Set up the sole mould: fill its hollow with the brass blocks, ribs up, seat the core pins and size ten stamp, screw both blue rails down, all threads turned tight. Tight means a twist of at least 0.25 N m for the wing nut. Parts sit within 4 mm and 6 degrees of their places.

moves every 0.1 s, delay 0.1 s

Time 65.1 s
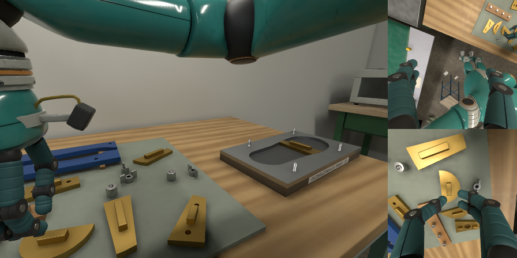C516 R453538293500600500525500403020t500481646i512518647m488518646e519482328 L404437203500600500569500572126t500575645i512426647m488426647e419414140 E454516

hold
hold
R503504504
R506509507
R506514507
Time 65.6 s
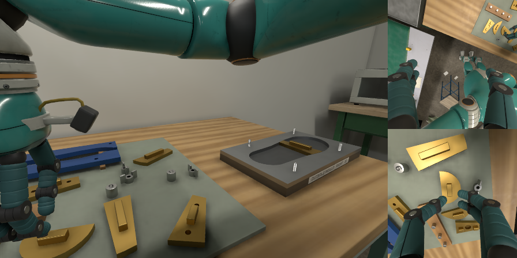C516 R453539295500600500525500403020t500481646i512518647m488518646e520483328 L404437203500600500569500572126t500575645i512426647m488426647e419414140 E454516

R504517504
R501516501
R500513500
R500507500
hold
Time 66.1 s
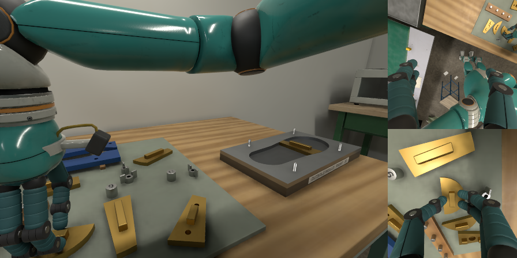C516 R455546296500600500525500403020t500481646i512518646m488518646e522487328 L404437203500600500569500572126t500575645i512426647m488426647e419414140 E454516

hold
R500500500t500505500i500497501m500497501
R500499500i500496501m500496501
Rt500501499i500495500m500495500
Rt500500499i500494500m500494500
Ri500494499m500494499
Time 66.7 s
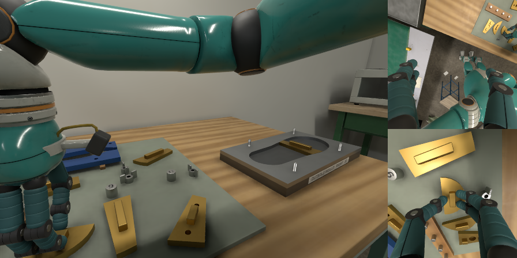C516 R455546296500600500525500403015t500482646i512514647m488514647e522487328 L404437203500600500569500572126t500575645i512426647m488426647e419414140 E454516

Ri500494500m500494500
R500501501t500504499i500496499m500496499
R500502501t500514494i500490495m500490495
R500503502t500523489i500483491m500483491
Rt500523488i500481490m500481490
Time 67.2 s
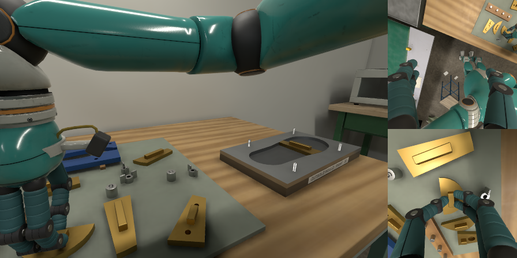C516 R455547296500600499525500403007t500485644i512509646m488509646e522487328 L404437203500600500569500572126t500575645i512426647m488426647e419414140 E454516

hold
hold
R500494502t500522489e500493501
R500486502e499489502
R499473500e499484503
R502465500500501500500
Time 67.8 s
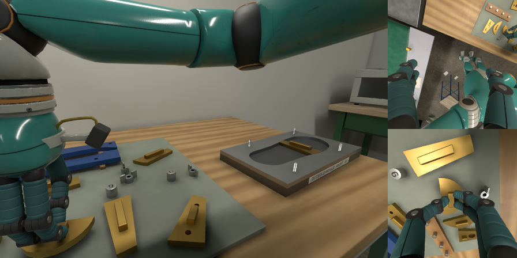C516 R455543296500600500525500403006t500486644i512509646m488509646e522484329 L404437203500600500569500572126t500575645i512426647m488426647e419414140 E454516

R510466506500505500500
R519476513500508500500
R529488519500512500500
R537495524500515500500
R546499530500518500500
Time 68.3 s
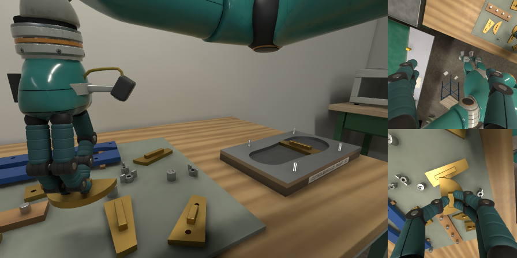C516 R467530304500600500508500400006t500486644i512509646m488509646e535477334 L404437203501600500569500572126t500575645i512426647m488426647e419414140 E454516

R552499533500521500500
R555499535499522500500
R555499536500522500500
R555499536500522499500
R554499535500522499500e559476487
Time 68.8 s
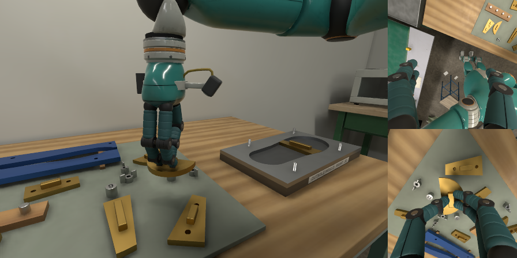C516 R492530321499600500472500404006t500486644i512509646m488509646e563472336 L404437203500600500569500572126t500575645i512426647m488426647e419414140 E454516

R554499535500523500500e556471482
R555499536500523500500
R556500535500522499500
R554498536501521500500
R550499533500520500500
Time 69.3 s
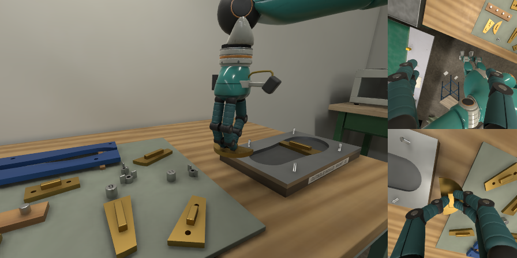C516 R521531340499600500435500424006t500486644i512509646m488509646e592459326 L404437203500600500569500572126t500575645i512426647m488426647e419415139 E454516

R546500529500519499500
R536504523501515499500
R526509518501511500500
R515513510500506500500
R507513504
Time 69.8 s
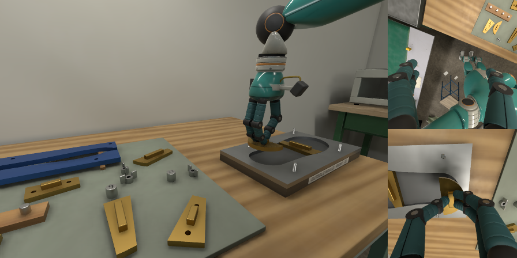C516 R541535354499600500416500445006t500486644i512509646m488509646e602450318 L404437203500600500569500572126t500575645i512426647m488426647e419415139 E454516

R502508501
hold
hold
hold
hold
R501506499499501501500
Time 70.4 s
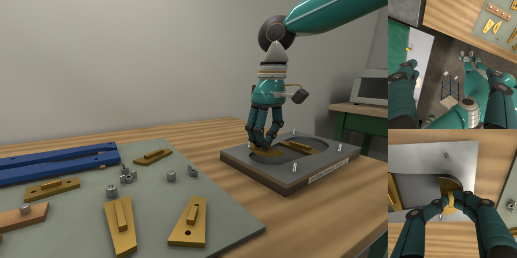C516 R542537354500600500416500445006t500486644i512509646m488509646e602451318 L404437203500600500569500572126t500575645i512426647m488426647e419414140 E454516

R501513498498501502500
R501514498
R500510499499500501500
R500508499
R499507499
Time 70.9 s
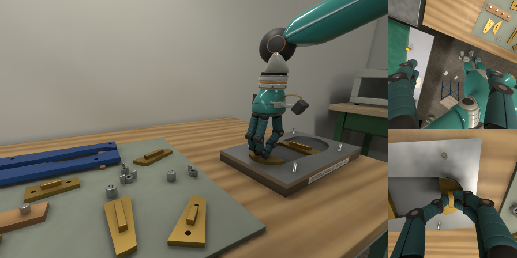C516 R542543353498600498416497446006t500486644i512509646m488509646e601452319 L404437203500600500569500572126t500575645i512426647m488426647e419414139 E454516

hold
R500501500
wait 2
Rt500517492i500486494m500486494
Rt500506498i500495498m500495498
Rt500499500i500501500m500501500
R500501500t500498500i500502500m500502500
Rt500497500i500503500m500503500
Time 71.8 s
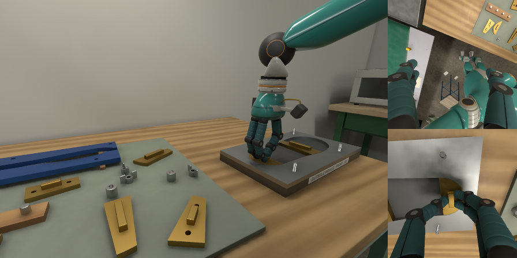C516 R542544353498600498416497446009t500484644i512511646m488511646e601453319 L404437203500600500569500572126t500575645i512426647m488426647e419415140 E454516

Rt500497500i500503500m500503500
hold
Rt500497500i500502500m500502500
R500499500i500502500m500502500
R500493500
R499485500i500503500m500503500
R498475499t500501501i500503500m500504500
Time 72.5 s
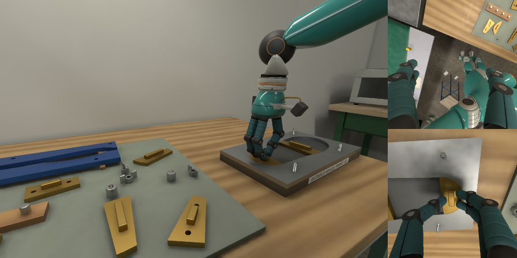C516 R542541353498600498416497446018t500480644i512515646m488515646e601452319 L404437203500600500569500572126t500575645i512426647m488426647e419414140 E454516

R495469496i500503500
R485474491500501500500t500500501
R475484485
R463493478m500501501
R455498472500501500500
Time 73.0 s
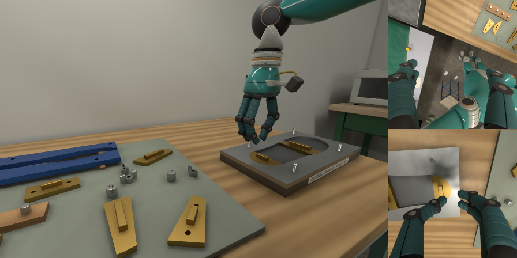C516 R534531348498600498415497447020t500481645i512518646m488518646e601450318 L404437203500600500569500572126t500575645i512426647m488426647e419414140 E454516

R448500468e472524523
R445500466500501500500e461527526
R443500465500502500500e455528525
R443501464e448528523
R443499465500501500500e442524519
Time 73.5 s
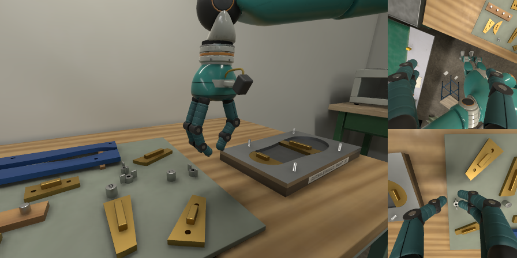C516 R506530330498600499414498449021t500481645i512518646m488519647e584464330 L404437203500600500569500572126t500575645i512426647m488426647e419415140 E454516

R444502464500501499500e437524514
R443499465501502500500e435518507
R443500464
R444501464500501500500
R444500465500501500500
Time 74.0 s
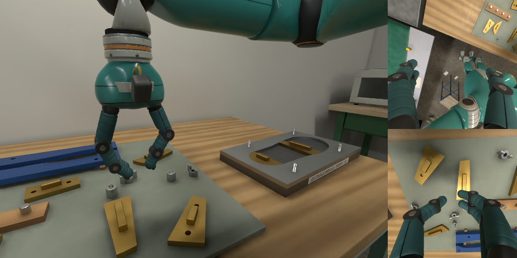C516 R473530309499600499413499451021t500481645i512518646m488519647e543476336 L404437203500600500569500572126t500575645i512426647m488426647e419414140 E454516

R444500465501501500500
R444500465501501500500
R448500467
R454502471500501501500
R464508477e465501479
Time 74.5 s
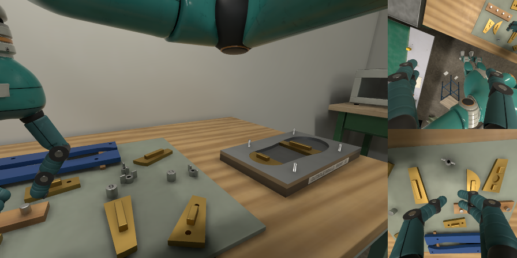C516 R447530292500600500412500452021t500481645i512518646m488519647e516478327 L404437203500600500569500572126t500575645i512426647m488426647e419414140 E454516

R474514484500501501500
R485517491
R494516496
R499510499
hold
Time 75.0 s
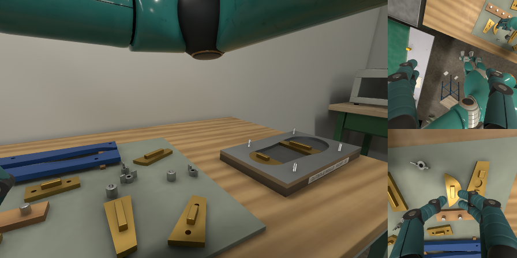C516 R437538286500600500411500454021t500481645i512518646m488519647e504482319 L404437203500600500569500572126t500575645i512426647m488426647e419414140 E454516

R500500500
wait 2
R500505500
R499510500
R499516500
R499519501
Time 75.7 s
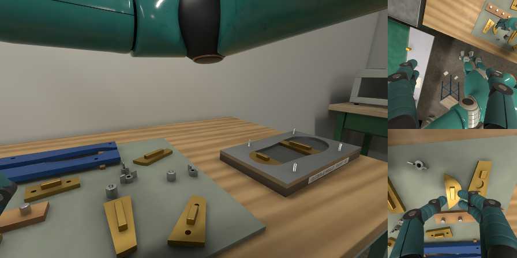C516 R437541286499600500411499454021t500481645i512518646m488519647e504484318 L404437203500600500569500572126t500575645i512426647m488426647e419414140 E454516

R500517501
R500512500
hold
hold
R501502500
